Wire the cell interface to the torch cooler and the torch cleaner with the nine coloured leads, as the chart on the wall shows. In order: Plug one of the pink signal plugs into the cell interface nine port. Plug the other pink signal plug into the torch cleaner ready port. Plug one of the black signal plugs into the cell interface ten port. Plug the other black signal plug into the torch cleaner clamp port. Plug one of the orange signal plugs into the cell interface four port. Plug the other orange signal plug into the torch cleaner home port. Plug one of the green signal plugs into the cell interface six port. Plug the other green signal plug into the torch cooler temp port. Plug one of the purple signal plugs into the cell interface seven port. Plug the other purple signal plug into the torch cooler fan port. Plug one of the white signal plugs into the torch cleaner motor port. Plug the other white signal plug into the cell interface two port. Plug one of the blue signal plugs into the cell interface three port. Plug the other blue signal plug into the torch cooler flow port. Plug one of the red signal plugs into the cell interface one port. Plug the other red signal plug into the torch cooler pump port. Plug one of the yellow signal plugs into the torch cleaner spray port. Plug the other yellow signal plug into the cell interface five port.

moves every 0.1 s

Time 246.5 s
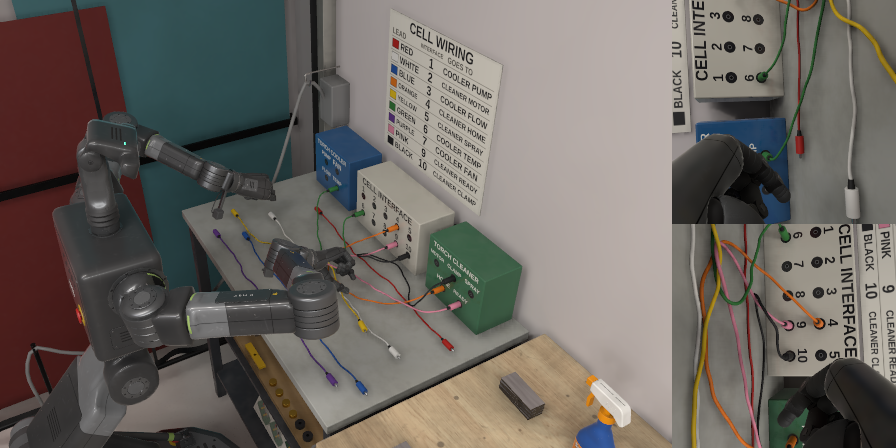C536 R509781572567573483538488592019t515523624i515571625m506543574r490540566l479539560e490724485 L447781669510571570401501513019t515477624i515429625m506456574r490460566l478461560e348725669

R499499442497516501500 L473499481500484501500e506498501
R499500441496516501500 L472499480501484501500e510497501
R498501442496515501500 L472500480501484501500e511499501
R497500442496515501500 L472501480500484500500e513498501
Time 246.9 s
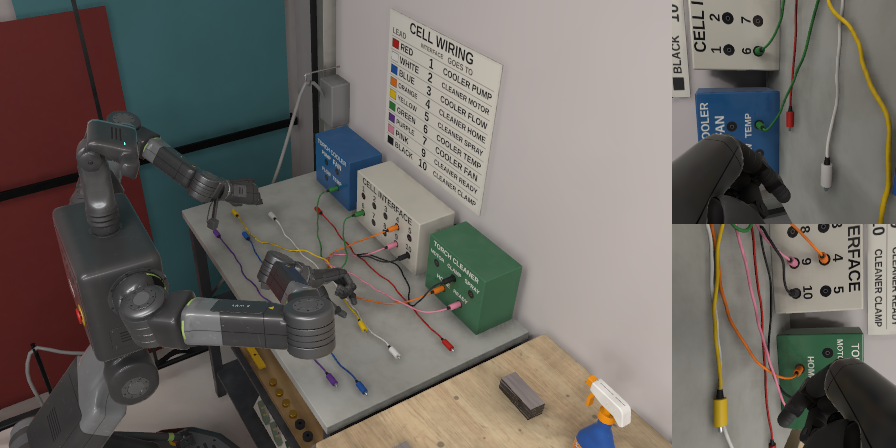C536 R508781547560572466557492582019t515523624i515571625m506543574r490540566l479539560e488723473 L434781662493570571401500490019t515477624i515429625m506456574r490460566l478461560e351725669

R495501443497515501500 L473503480500484500500e517500500
R492504443497516501500 L474506480500484501500
R489511445497516501500 L475512482500484501500
R486518450497515502500e493509479 L477517485500484501500
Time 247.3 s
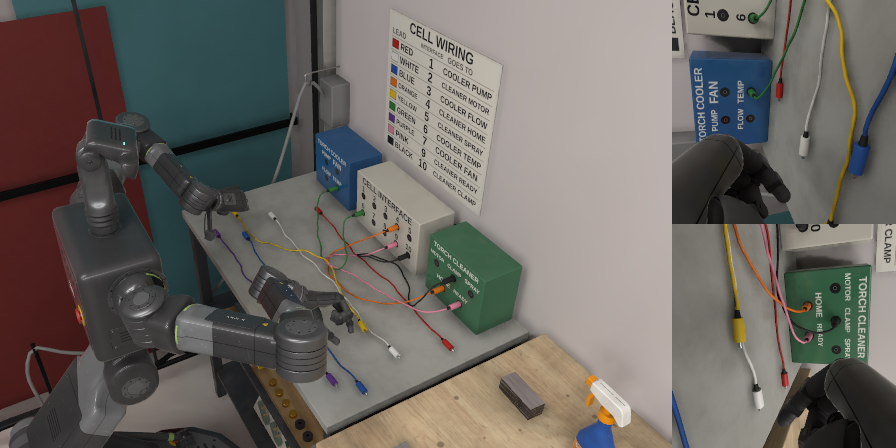C536 R504784526551572452572495569019t515523624i515571625m506543574r490540566l479539560e484725461 L424785655479571568405501470019t515477624i515429625m506456574r490460566l478461560e357726669

R486524460497515501500 L478522489500483501500
R489525471497515501500 L480523493500484501500
R493522483497513501500 L485521496500486501500
R495517490497510501500 L489517498500489500500
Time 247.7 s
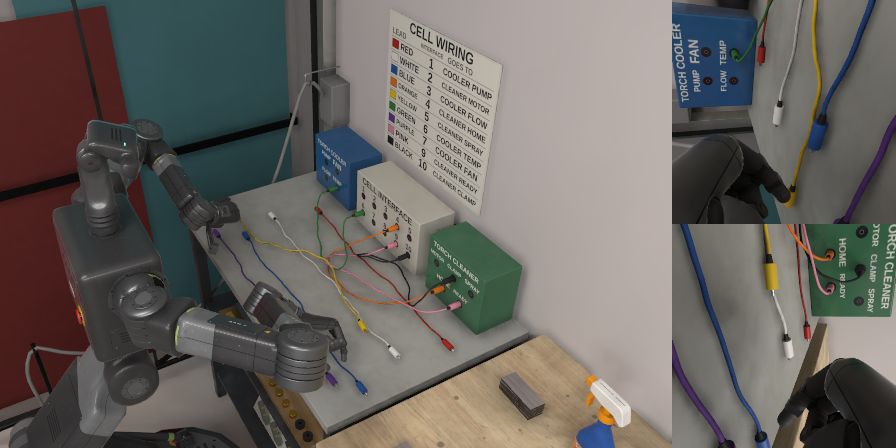C536 R500793515540571442583499556019t515523624i515571625m506543574r490540566l479539560e484730459 L416793652466570562413500452019t515477624i515429625m506456574r490460566l478461560e364731669

R497510495498506500500 L494510499500493500500
hold
R500500499500501500500
R499499500
hold
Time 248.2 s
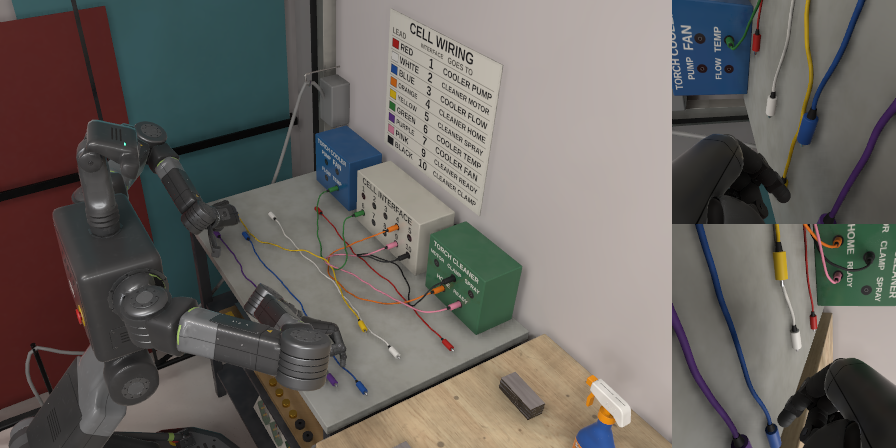C536 R499795514537570440585499552019t515523624i515571625m506543574r490540566l479539560e485732461 L415795652463571561415500448019t515477624i515429625m506456574r490460566l478461560e367733668

L500499500
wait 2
R500500501 L500500501
L500500502
hold
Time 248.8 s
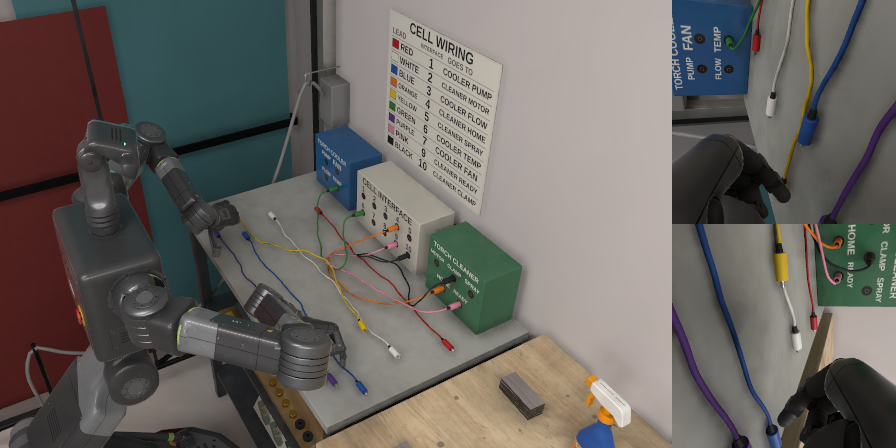C536 R499795514537570440585499552019t515523624i515571625m506543574r490540566l479539560e485732462 L415795652463570561415500448019t515477624i515429625m506456574r490460566l478461560e366733668

hold
hold
R497507496t500503500i500497500 L495508499t500497500i500503500e501500500
R495515493t500504500i500496500 L491515499t500496500i500504500
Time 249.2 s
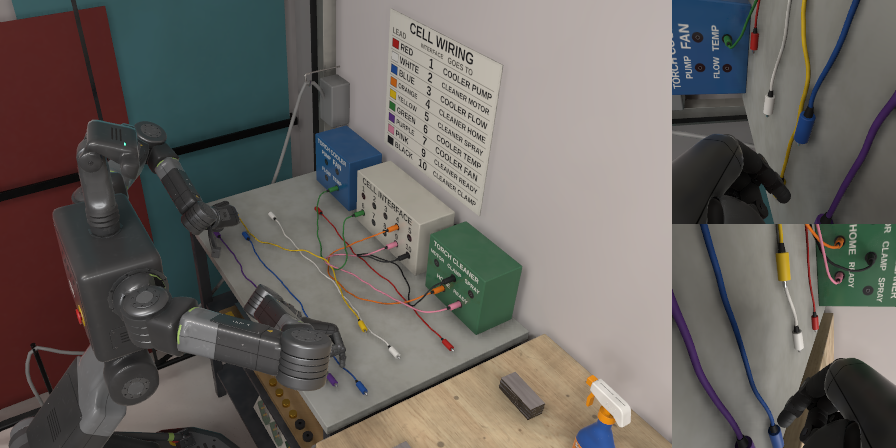C536 R499797514537570440585500552017t515525624i515570625m506543574r490540566l479539560e485732461 L414797653463571561415500448017t515475624i515430625m506456574r490460566l478461560e366733668

R495518492t500504500 L490517498i500504500
R496513494t500504500i500496500 L492513498t500497500i500504500
R498508497500501501500t500503500i500496500 L495508499t500497500i500504500
R499504499t500503500i500496500 L498505500i500504500
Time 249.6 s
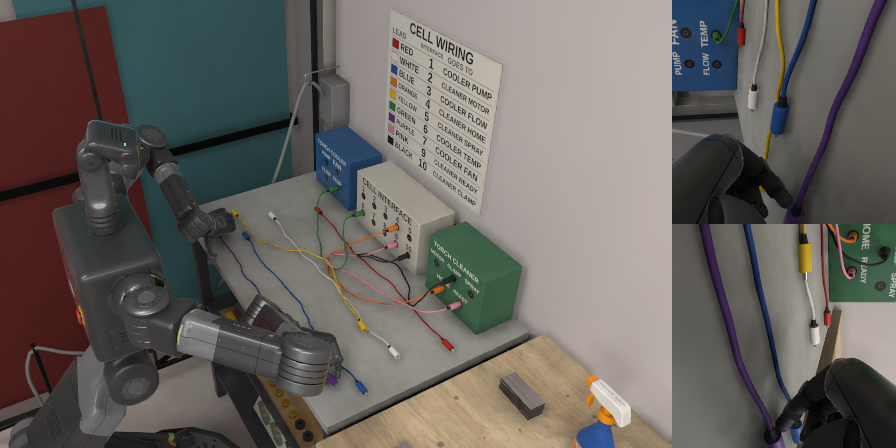C536 R497802512537571439586500552010t515529624i515565625m506543574r490540566l479539560e485735461 L412802652463570561415500448011t515471624i515435625m506456574r490460566l478461560e366735668

Rt500503500i500496500 L499502500t500497500i500505500
Rt500504500i500496500 Lt500497500i500505500
Ri500495500 Li501505500
R499501499t500504500i501494500 Lt500497500i501507499
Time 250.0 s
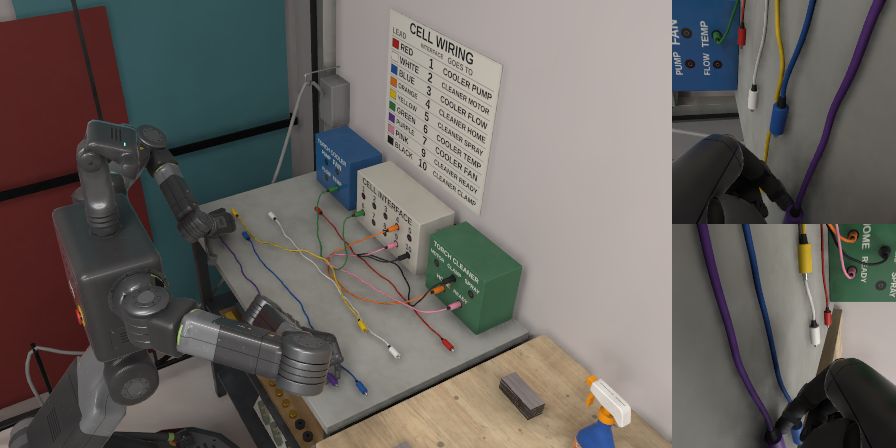C536 R497802512537571440586500552006t515533624i515563626m506543574r490540566l479539560e485735461 L412802652464570561415501448007t515469624i515437626m506456574r490460566l478461560e366736668

Rt500504500i501493499 Lt500497500i501508499
Rt500504500i501492499 Lt500497500
Rt500499500 Lt500496500i501508499
R499501499t501510497i502486496m500500499r500500499l500501499 L499500500t501495498i502509497
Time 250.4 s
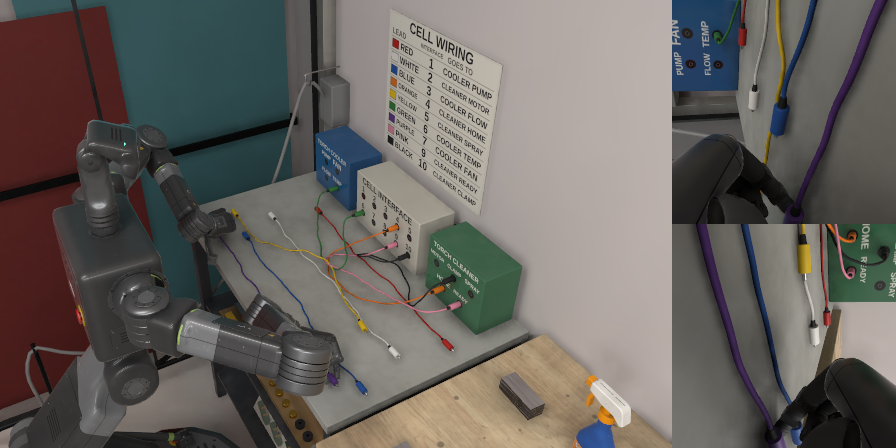C536 R498802512537571440586499552004t515534625i515561627m506543574r490540566l479539560e485735461 L412802652464570561415501448004t515467624i515440627m506456574r490460566l478461560e366736668

R502496500t503521491i505475489m500500497r500500497l500500498 L501495501t502484494i504520492m500500498r500500497l501499498
R504489503500499501500t504530486i506468484l501500497e500489499 L505488503t503474489i506529486m500500497
R509478510500493500500t503527488i505473487m500500497r500500497l501500497 L510477506500506500500t503473489i504526487m500500497r500500497l501499497
R511471518500486500500t502519493i503482493m500500497r500500497 L514470508500513500500t502482494i502518493m500500497r500500497l501500497
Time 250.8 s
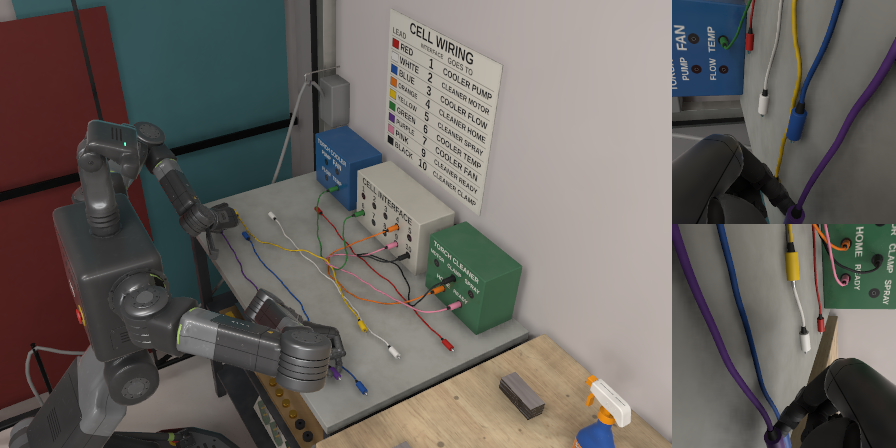C536 R500797515540571441583500556001t515535624i517559626m506544571r490540563l479539556e485732461 L415797654466570562412500452001t515466624i517443625m506456571r490460563l479460557e365733669

R513469530500483500500t502513496i502487495m500500497r500500497l501500497 L516466509500517500500t502487496i502513495m500500497r500500497
R513471542500481500500t502515495i502485494m500500497r500500497l500500498 L518466510500518500500t502484495i502516494m500500497r500500497l500500498
R511478551500481500500t502518494i503482493m500500497r500500497l500500498 L519467511500518500500t503480493i504519492m500500497r500500497l500500498
R509485555500481500500t503521492i504479491m500500497r500500497l500500498e508486527 L520469513500518500500t503477491i504522490m500500497l500500498e470486499
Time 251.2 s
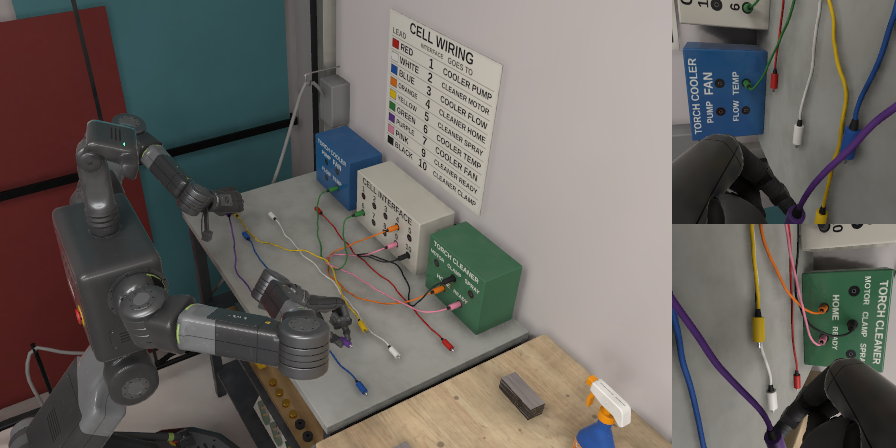C536 R505787531552571452567501575001t515535624i516559626m506544567r491540559l479539554e485726463 L423784658481570568404500473002t515466624i519442626m506456567r490460559l479460554e353727669

R506491557501482500500t503524490i504476489m500500497l500501498 L523471514500518500500t504475489i504525488m500500497r500499497l500499498
R504493557501482500500t503527488i504473487m500500497r499501498 L525475515499518499500t505473488i502528486m500500497l500499498
R503496557501481500500t505529486i502471485 L528479516499518499500t506471487i504529485m500500497
R502498557500481500500m500501498l500501499e504497533 L530484517500518499500i506528486m500499498r499499499l500499499
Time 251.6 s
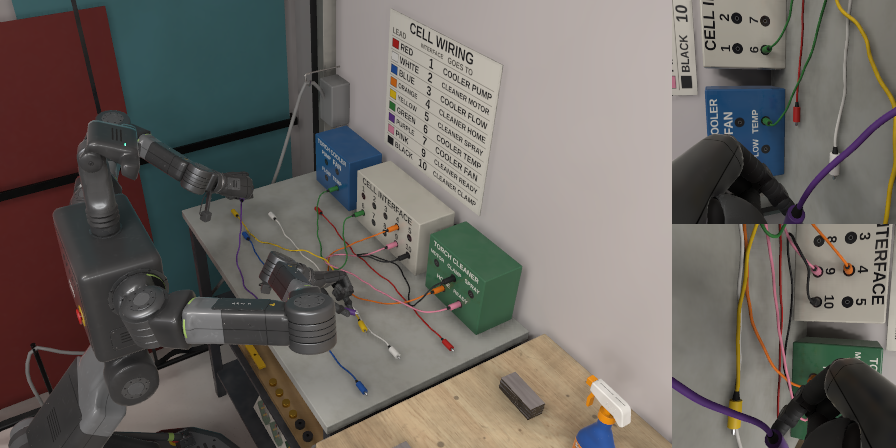C536 R508785554562571466547501588000t512536623i517559625m506544564r490541557l479540552e488723476 L433775664497571570400500497001t515466624i516443625m507456564r490459557l479459552e344724668

R502499557501481500500t509528487r500501499e503498532 L531488517500518500500l500499499
R501499555501482500500l500501499e502497531 L531491517500518500500
R501501535501488500500 L520496511500512499500r500498499
R500498516t507530486i506472486r500502499 L509496505
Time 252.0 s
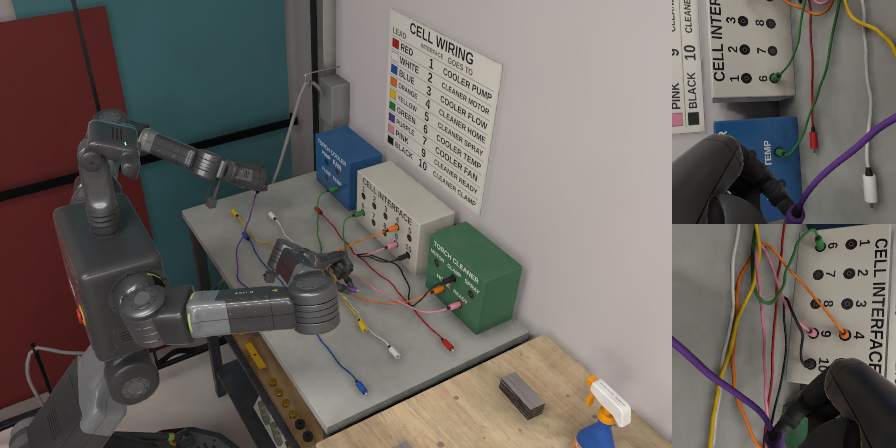C536 R509785572567571478530501595001t515535624i516558625m506545563r490542557l478541551e490722487 L444773669510571570401500515002t515466624i516443625m507455563r490458556l478458551e343723668

hold
Rt504523491i504479491l500501500 Lt504478492i504521491m500500499
Rt502515495i502486495m500501499 Lt503486495i502513495l500499499
Rt502514496i502487496 Lt503487496
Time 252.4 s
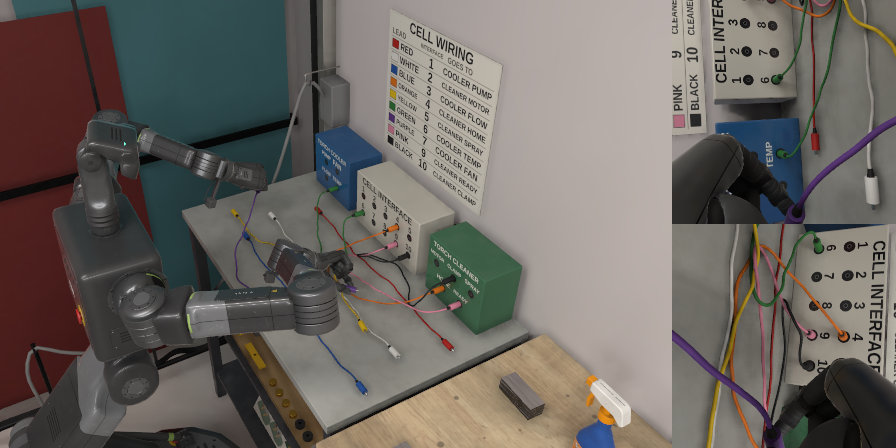C536 R509785572568571479529500596002t517535624i516559625m506545562r490543556l478542551e490722487 L444772669512571570401500516002t515466624i516442626m507455562r490457556l478458551e343723668

hold
R500500498t501514495 L500500498
hold
hold
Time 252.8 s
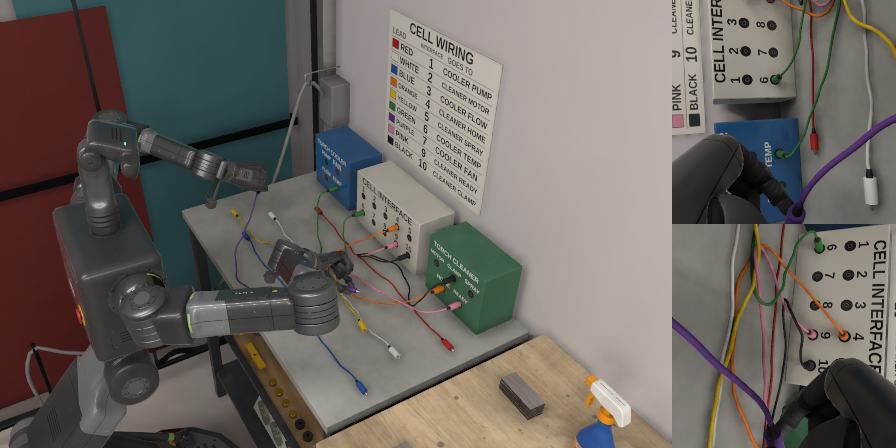C536 R509785572568571479529500596002t517535624i516560626m506546562r490543556l478542551e490723487 L444773669512571570401500516003t516467624i516442625m507455562r490457556l478457550e343723668

R500499498 L499499498
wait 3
R500498499 L500498499
L500497499
Re501502499 Le500504500
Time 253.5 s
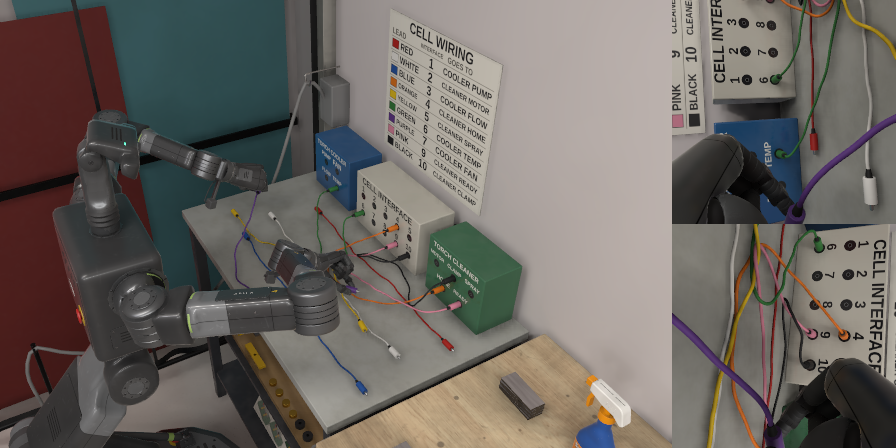C536 R509785572568571479529500596002t517535624i516560626m506546562r490543556l478542551e490723487 L444773669511571570401500516003t516467624i516442625m507455562r490457556l478457550e343723668

R499498499t499513496m500499501 Le500508500
Re502508497 L499499498e498513501
R500496499e502507497 Le498513501
Re502509497 Le498515500
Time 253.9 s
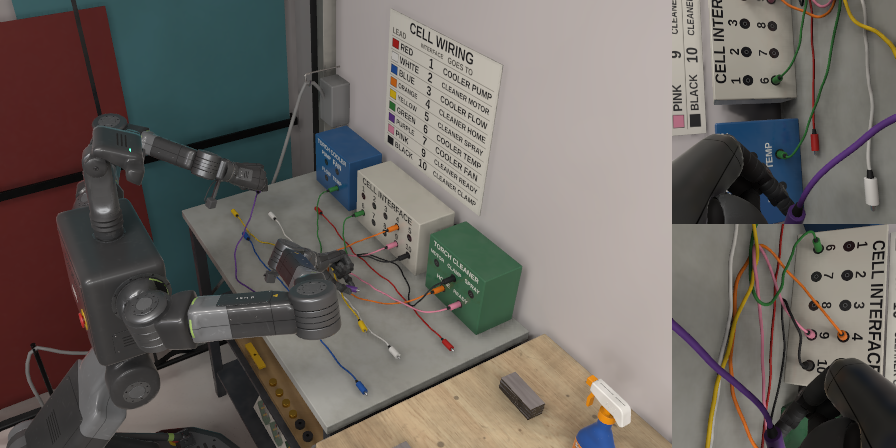C536 R509785572568571480529500596002t516535624i516560626m506545563r490543556l478542551e490725486 L444773669512571570401501516003t516467624i516442625m507455562r490457556l478457550e342727668

Re503511497 L499498499e499519501
Re503512497 Le500521501
Re503512497 Le501520501
Re503513498 Le501520501
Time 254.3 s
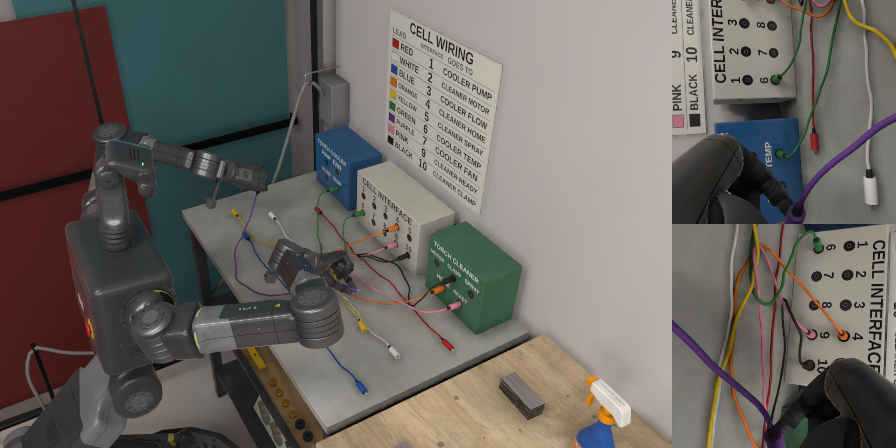C536 R509785572568571480529500596002t515535624i516560626m506545563r490543556l478542551e491729485 L444773669512571570401500516003t516467624i516442625m507455562r490457556l478457550e342734669

Re504514498 Le502522502
Re504514498 Le502524503
Re504513499 Le503521502
Re503512499 Le505518502
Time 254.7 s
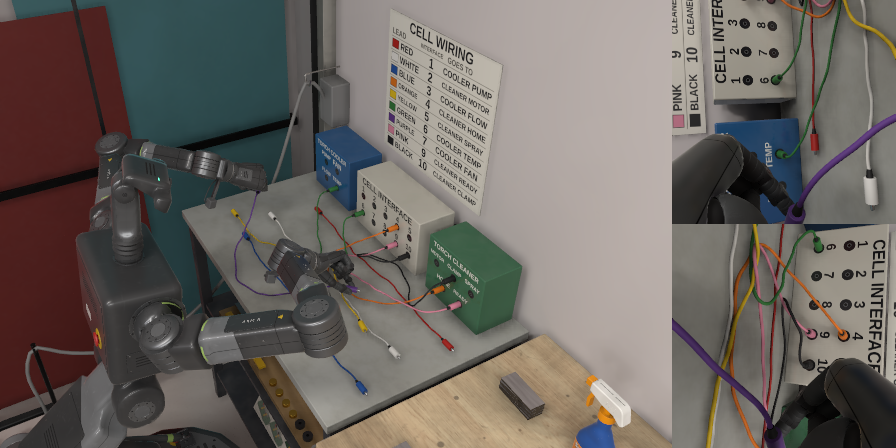C536 R509785572568571480529500596002t515535624i516560626m506545563r490543556l478542551e493735484 L444773669512571570401501516003t516467624i516442625m507455562r490457556l478457550e343743670

R499499499e503512500 L500499499e505516502
Re503510500 L500499499t500486496i502513496l500501501e504514502
R500500499 Le504512502
R500500499
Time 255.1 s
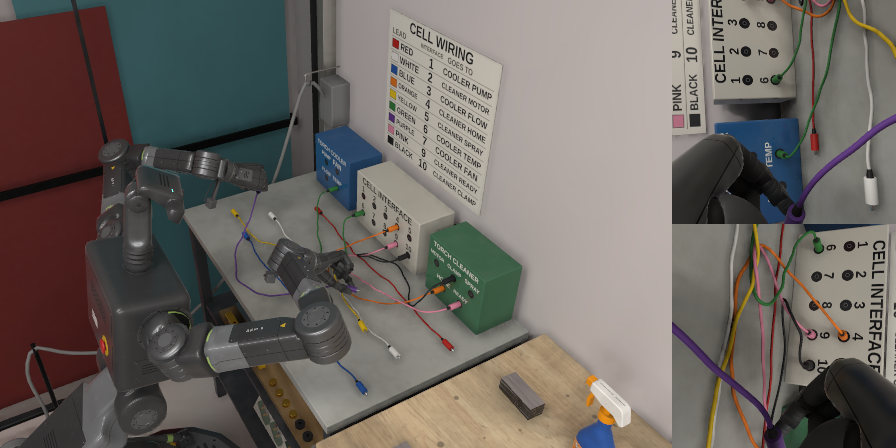C536 R509785572568571480529500596002t515535624i516560626m506545563r490543556l478542551e494739484 L444773669512571570401501516003t515466624i516442626m507455562r490457556l478458551e344749671

Re501504500 L499500498500500501500e502504501
hold
hold
hold
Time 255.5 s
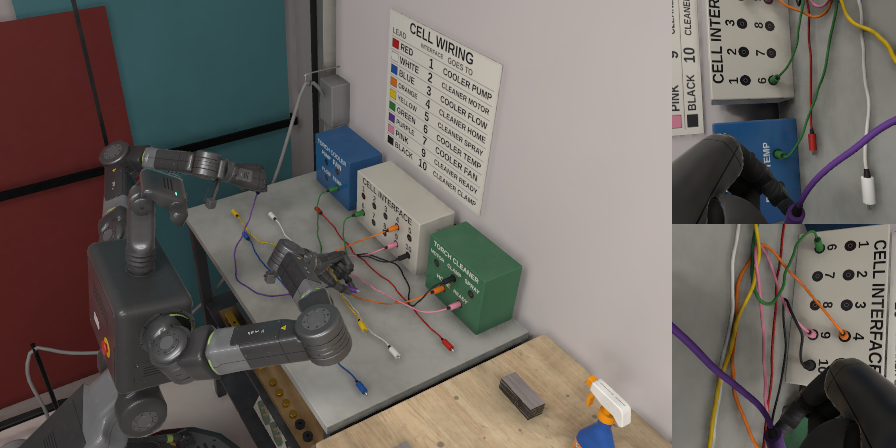C536 R509785572568571480529500596002t515535624i516560626m506545563r490543556l478542551e494740484 L444773669511571570401500516002t515466624i516442626m507455562r490457556l478458551e344750671

hold
hold
hold
R500500520500493500500 L513498507500506499500
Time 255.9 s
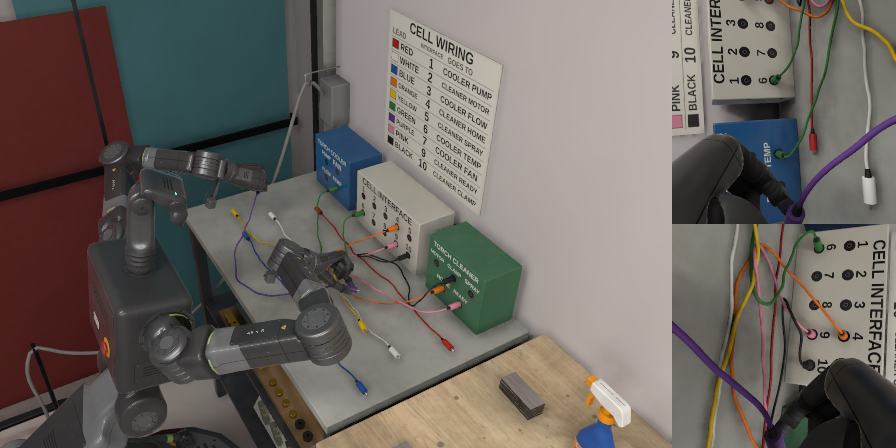C536 R509785572568571480529500596002t515535624i516560626m506545563r490543556l478542551e494739484 L444773669511571570401500516002t515466624i516442626m507455562r490457556l478458551e344750671

R500501541500486500500 L525496514500513499500
R501501556500482500500 L533497520500517500500
R501502558500481500500t501517494i503482493e501502533 L534499520500518500500t502484494i503517493m500500501l501500500
R501501557500481500500t502520492i504479491 L533499519500518499500t503481493i504520492
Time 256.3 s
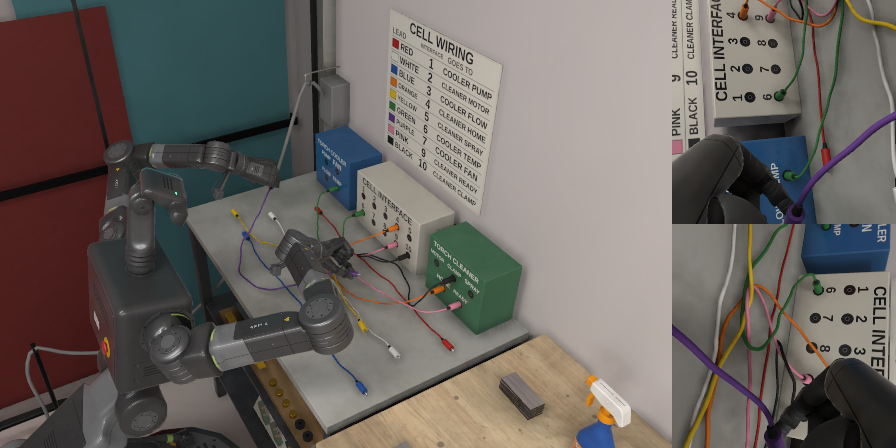C536 R510786591570571493510501600002t515535624i516560626m506545563r490543556l478542551e495741494 L455772675524571566406500534002t515466624i516442626m507455562r490457556l478458551e347750671

R501500557501481500500t502523491i504477490 L533499518500518499500t503478491i504522490
R502502556501481500500t503526489i505475488 L532501518500518499500t503475489i504525488
R503502557501481500500t503528487i502472486 L534501519500519499500t503473488i502528486
R503502557501481500500t507529486i501471485 L534501519501519499500t505472487i503529485
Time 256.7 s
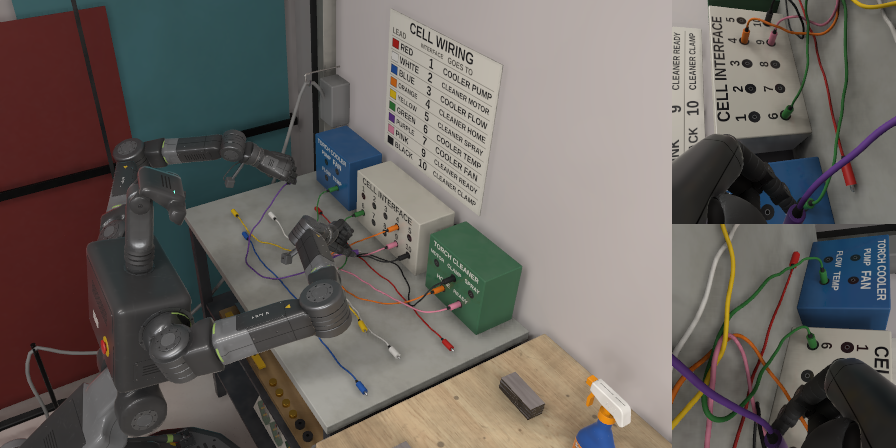C536 R511787613570571510485501599001t511536624i517559625m506545563r490543556l478542551e495743508 L469773682539571558417500555001t514465624i517442626m507455563r490457556l478458551e354749672

R503503557501481500500 L534501519501518500500
R505505556501481500500t509529487i505471486e490510541 L533501518501518500500i505528486
R508507554501481500500e488515543 L533502519500518500500t505474489i505525488
R513507546501483500500 L532504519500518500500t505473488i505527487
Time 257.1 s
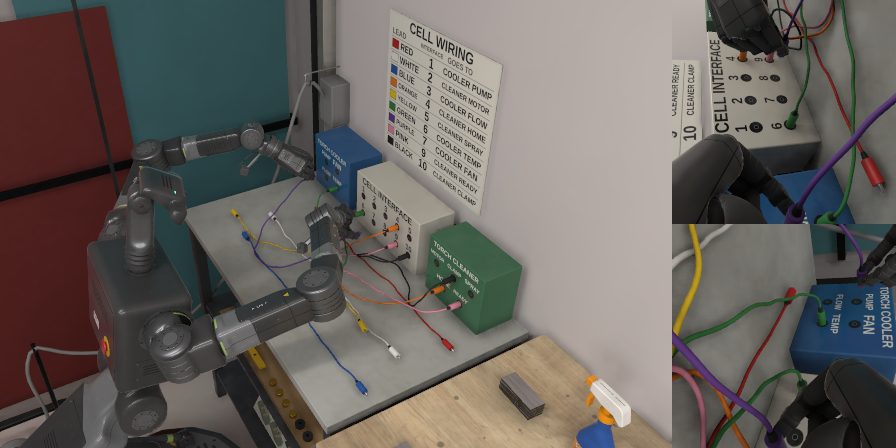C536 R514789635565571526462501593001t513536624i516559625m506545563r490543556l478542551e492747523 L482774689551571548432500573001t514465624i516442626m507455563r490457556l478458551e368750673

R516506537501486500500 L531504519501518499500t506471487i506528486
R517505524 L525504515501516499500t505474489i505526488
R514503513 L518503510501512499500t505472487i505528486
R508500505501499499500 L509500504t504478491i504521491m500500499
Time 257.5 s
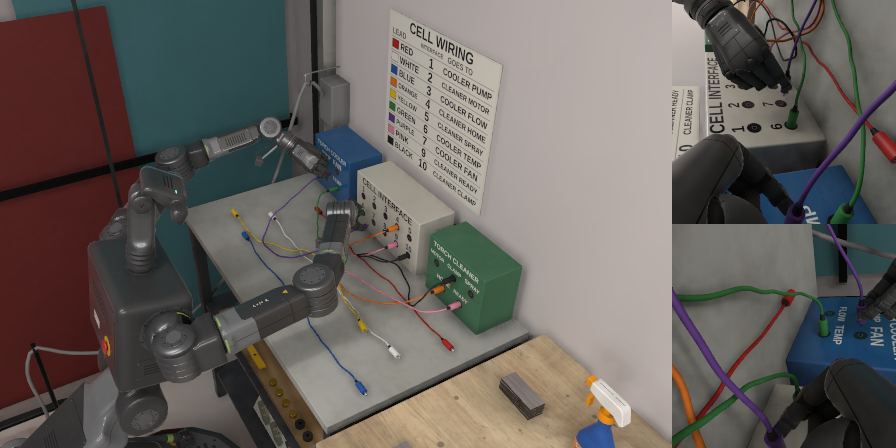C536 R520792647561571534451501587001t514536624i516559625m506545563r490543556l478542551e488755534 L493776695561571536449501586001t515465624i516442626m507455563r490457556l478458551e384754671

Rt507523491i504479491 Lt503486495i502513495r500500499l500500499
Rt506515495i502487495m500501499 L499498499t503487496
Rt505514495 L499498499500500500500
Rt503514495 Lt501488496
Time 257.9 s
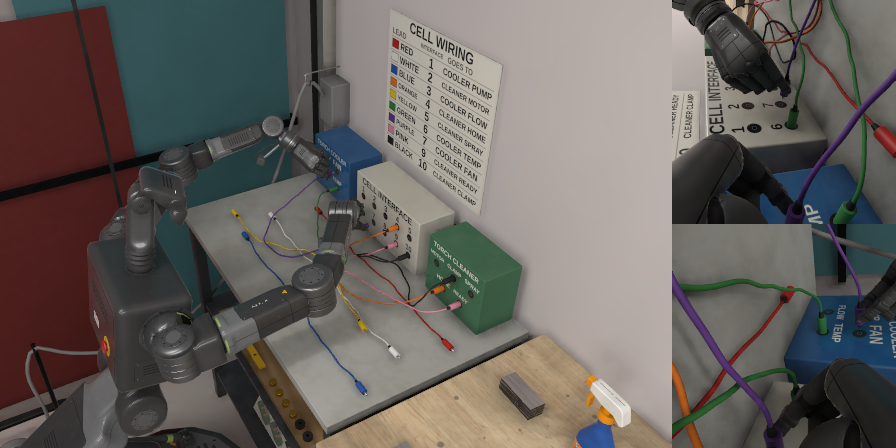C536 R521791647562571534451501587002t518535624i516560626m506546562r490543556l478542551e488756535 L494776696562570535450500587002t517466624i516442626m507455562r490457555l478458550e385754670

hold
hold
Rt499513496m500499501
hold
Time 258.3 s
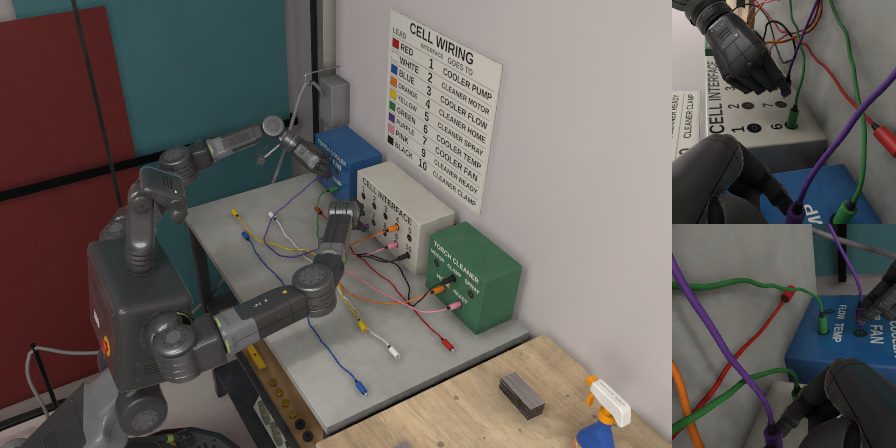C536 R521791648562571534451501587002t518535624i516560626m507546562r490543556l478542551e488756535 L494776696562571535450501587002t517466624i516442626m507455562r490457555l478458550e386754670

R498497498 L499497497
hold
hold
hold
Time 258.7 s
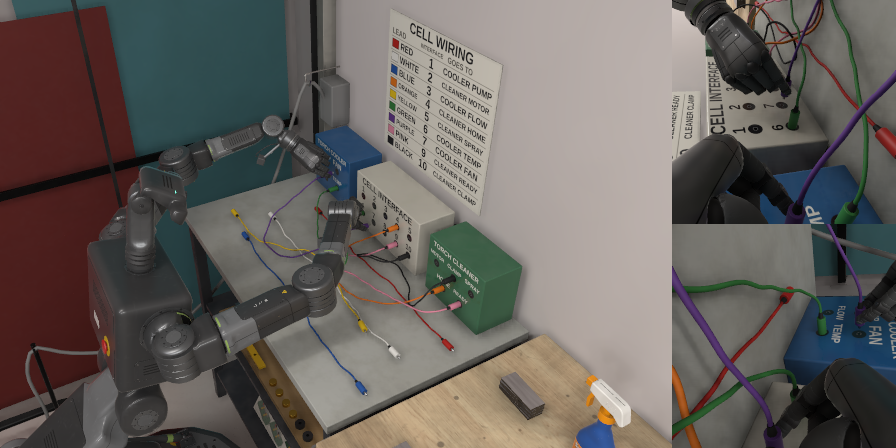C536 R520791647562571534451501587002t517535624i516559625m507545563r490543556l478542551e488756535 L494776695562571535450501587002t517466624i516442626m507455562r490457555l478458550e385754670

R504497500501497500500 L502498501500504501500
R507496502501494499500 L505498503500507501500t500487495m500500501r500500501l500500501
R509497503501495499500 L507499503
R507499502t499514495i502487496 L506500502
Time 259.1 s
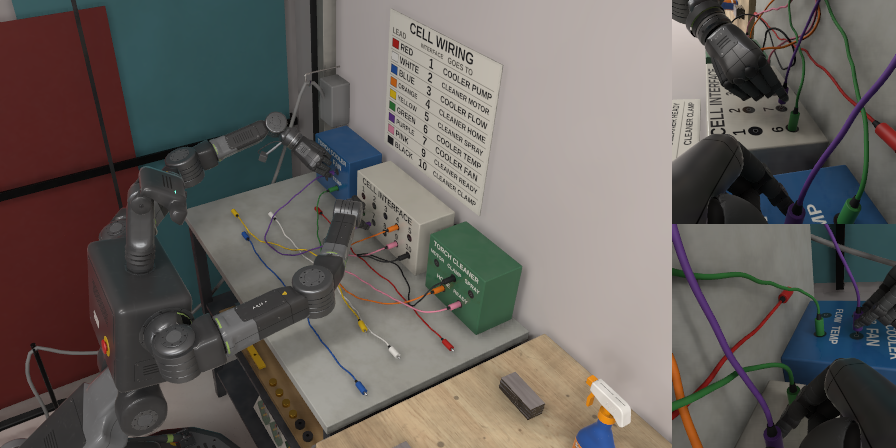C536 R522790648560570538447500585002t517535624i516559625m507545563r490543556l478542551e487758536 L495776696563571531455500589002t516466624i516442626m507455562r490457555l478458551e391754668

R505499500 L504498502500500500500
R505498499t499516494i502485495 L503497503
R507499499t499518493i503481493 L504499503t501484495i503516494l501500500
R507500499t500521491i504478491 L504500503t501481493i504519492
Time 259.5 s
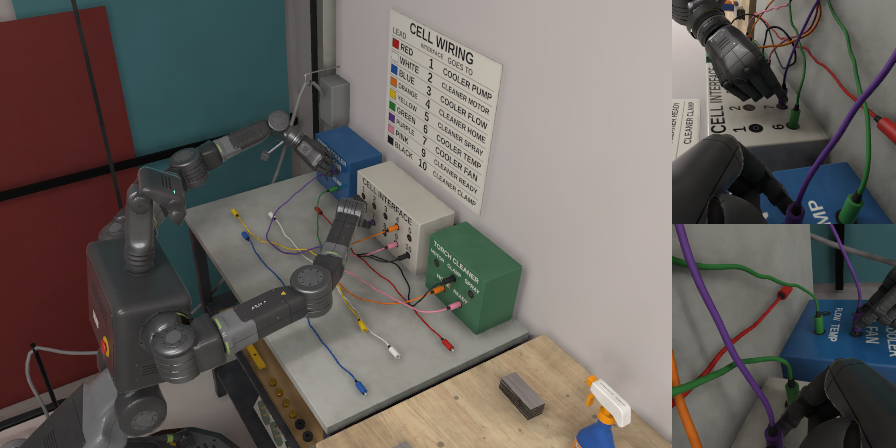C536 R524790649560570539446500584001t517536624i515560626m507545563r490543556l478542551e486759538 L497776697563572530456501590002t516466623i516442626m507455563r490457556l478458551e395754667

R506500499t500523490i505475489 Lt501478492i504522491
Rt500526488i505472487 Lt501476490i503525488
Rt501528487i506470486 Lt502473488i503528486
Lt503472487i504529485
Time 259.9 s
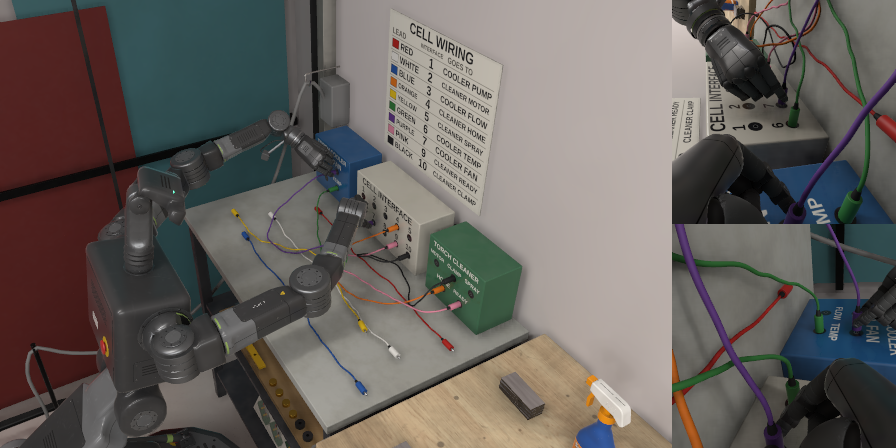C536 R524790649560570539446500584001t517537623i516560626m507545563r490543556l478542551e486759538 L497776698563572530456501590001t516465623i517442625m507455563r490457556l478458551e395754666

Ri505470485 Li504529486
hold
R506500498 L503499501
L505500500
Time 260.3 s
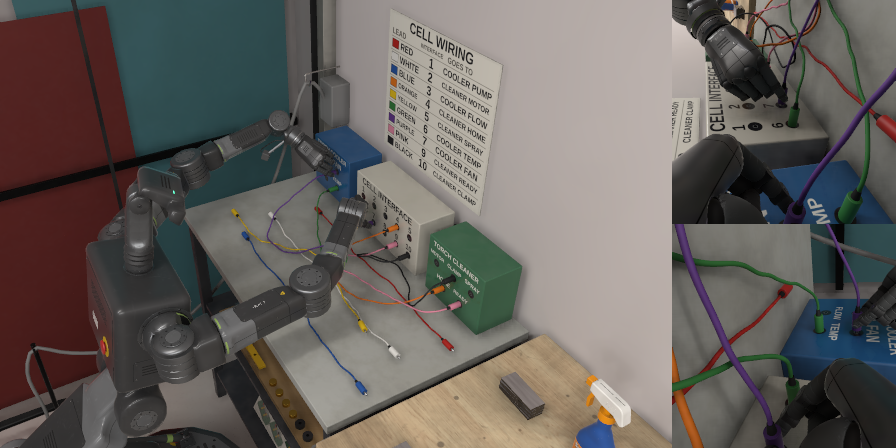C536 R524790649560570539446500584001t517537624i516560626m507545563r490543556l478542551e486759538 L497776698563572530456500590001t516464623i517442626m507455563r490457556l478458551e396754666

R508500499 L507500501
R511500500 L508500503
R513501500 L509500505
R514501501t499528487 L510501506
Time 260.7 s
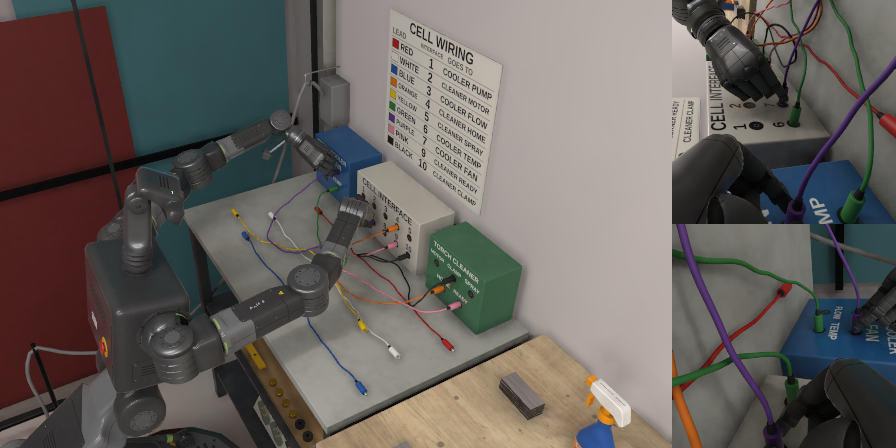C536 R525790650560570539445500584000t518537623i517560626m507545563r490543556l478542551e485760540 L498775698563572530456501590001t518464623i517441626m507455563r490457556l478458551e399754665

R515502500 L509502506t501474488i505530485
R513501499 L506501505
L506501504
R511501500 L507501503
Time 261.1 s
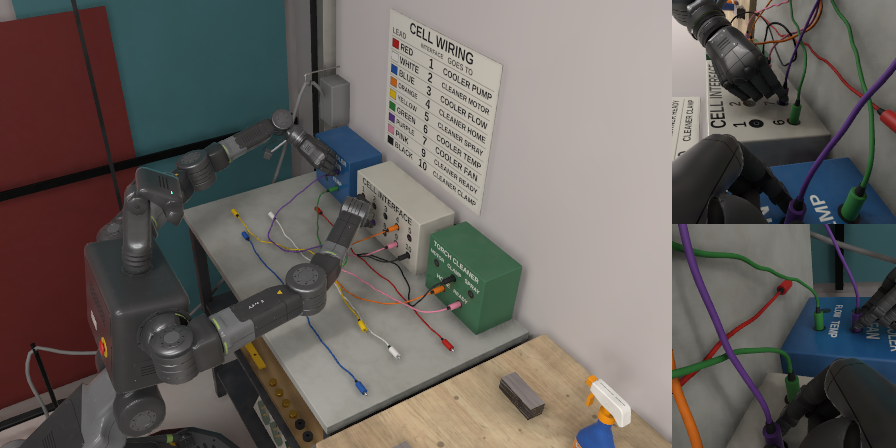C536 R526790650559570539445500583000t518537623i517560626m507545563r490543556l478542551e484761541 L499776698563572530457501590001t518464623i517441626m507455563r490457556l478458551e401753663

R508500500 L506501501
R503500499t501527488i505469485 L502500499
R500500497 L498500497e484498508
R497500497 L497500495
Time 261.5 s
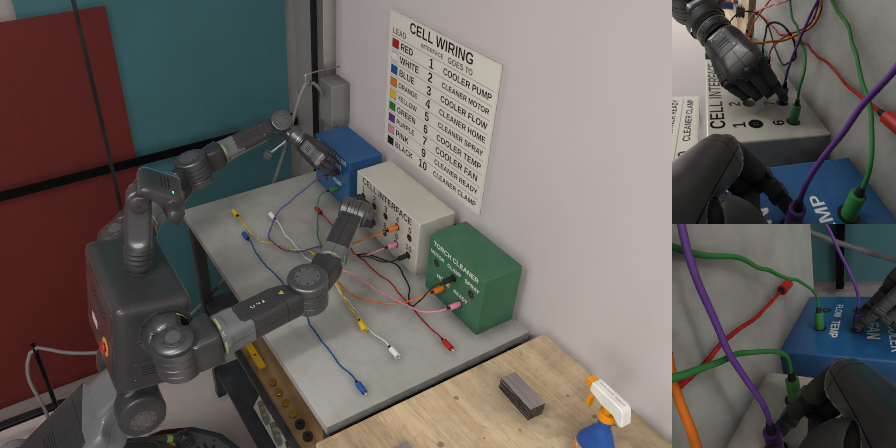C536 R525791650560570539446500584001t517537624i516560626m507545563r490543556l478542551e485760540 L498776698563572530456500590001t517464623i516442626m507455563r490457556l478458551e398753665

R497499497 L497499495
hold
hold
hold
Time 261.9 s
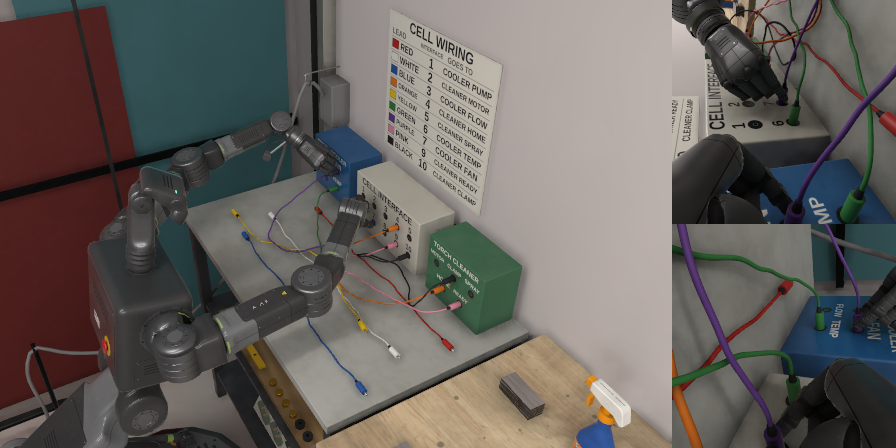C536 R525791650560570538446500584001t516536624i516559625m507545563r490543556l478542551e486759538 L498776698563571531456500590001t516465623i516442626m507455563r490457556l478458551e395753667

R502498499t501515494i503484494 L501498498t502486495i503516494
R504498500t501500500i500500501 L504498500t501500500i500501500
Rt500499500i500501500 Lt500501500i500499500
Rt499499500i499501500 Lt499501500i499498500
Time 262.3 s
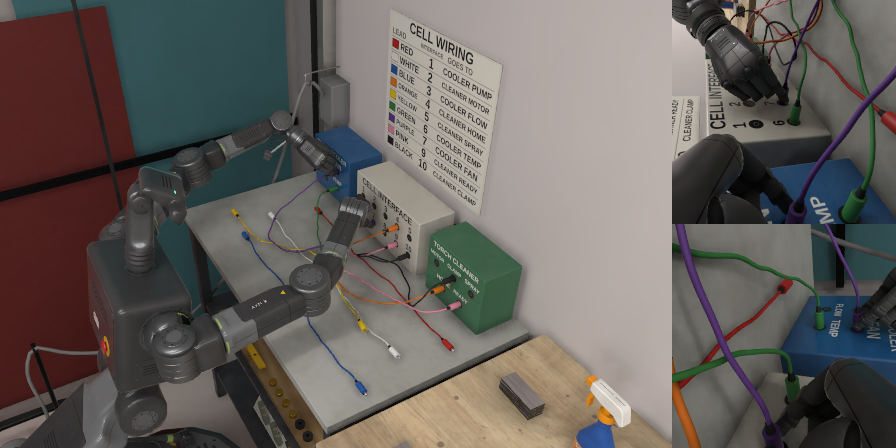C536 R526790650560570538446500584003t518535624i516562627m507545563r490543556l478542551e485760540 L499776698563571531456500590004t518467623i516441626m507455563r490457556l478458551e397753665

R500500499t499498500i500501499 L500500498t498501500i499498500
R497499498t499497500i499502499 L497499497t499502500i500498500
R494497495t499490500i500508499m500499504r500498504l501498502 L494497495t499505500i500495499m500502503r500502503l501502502
R492493493500501500500t499490500i500510499r500499503l500499502e504491493 L491494494500499500500t499506500m500501504r500503504l501503503
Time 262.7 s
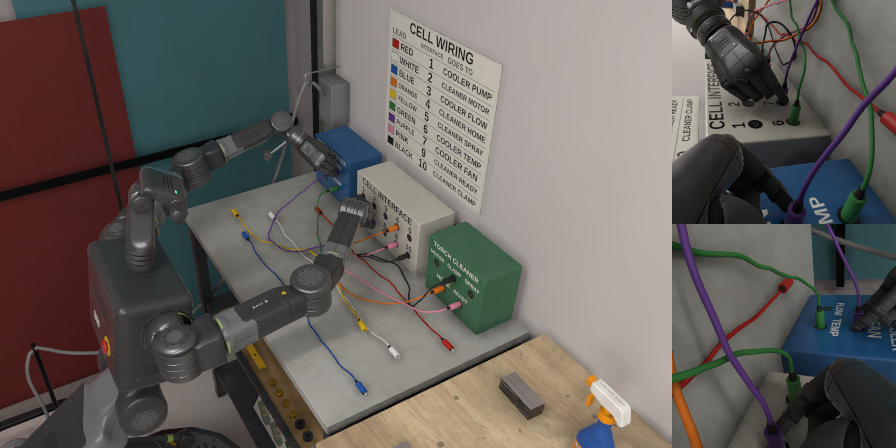C536 R525791650560570538446500584008t516531624i515564625m507544563r490543557l478542551e486760539 L498776698563571531456500590007t516469624i516438626m507455564r490457557l478459551e395753666

R489488489500506500500t499492500i500506500m500499508r500498507l500499504 L486491490500493500500t499503501i499497500m500501508r500502506l500502505
R485483485500512500500m500499507r500500504l500499503 L482489487500487500500
R482476477500517500500m500500506r500500504l501497504 L479489484500483500500r500500503l500500503
R484470469501518500500m500500502r500500502l501498503 L478490484500482500500t500499500m499500502r500500502e459486506
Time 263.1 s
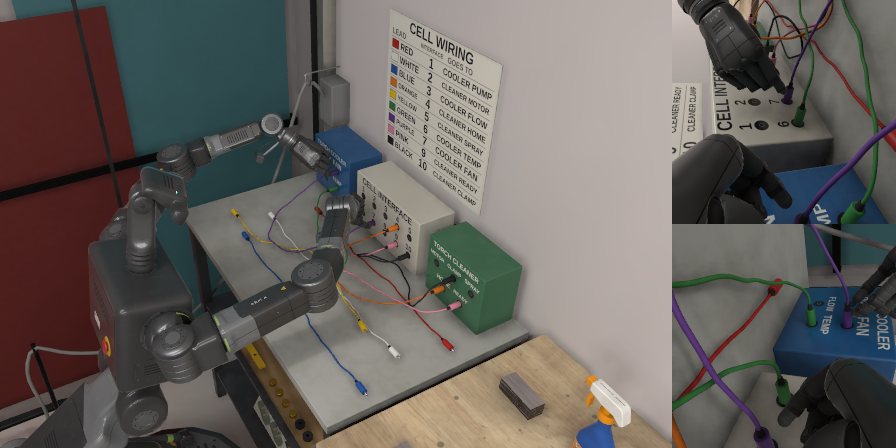C536 R520785645565570530457501590019t515523624i515571625m507543572r490541563l478540556e488749532 L492773694558572539444500583012t515473624i515434626m507457571r490460562l478461556e382751671

R490469461501518501500m500501502r500500502l501499504 L478491484500482500500m499500502r500500502l501500502e466485504
R496471454500518501500 L479492484500482500500m500500502r500500502e469485500
R501477449500519501500r500499502 L479494484500482500500m500500502r500500502l500500502
R505482446500519501500 L478495485500482500500r500500502
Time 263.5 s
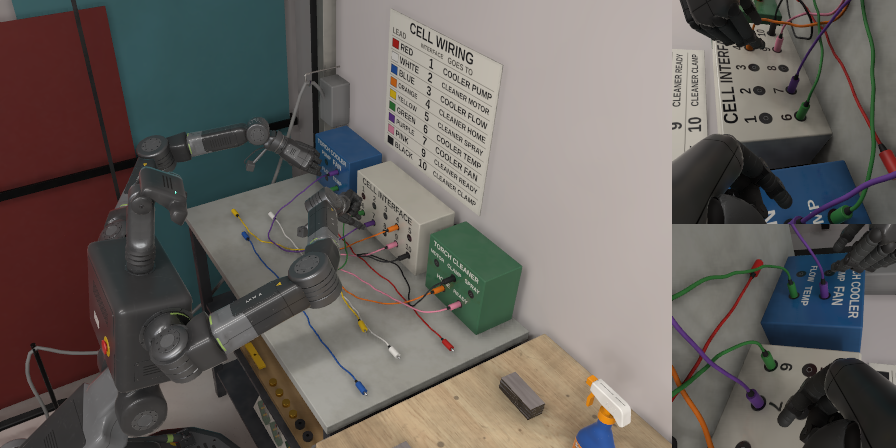C536 R518774628570569515480500598019t515523624i515571625m507544574r490541565l479539559e489735520 L484770690547571552426500567011t515472624i515434626m506457573r490460565l479461558e369745672

R508489445500518501500 L477496485500482500500l500500501
R511491445500518501500e502486466 L478496485500482500500
R512494445499518500500e500486466 L478496486500482500500
R513495444499519500500 L478497486500481500500
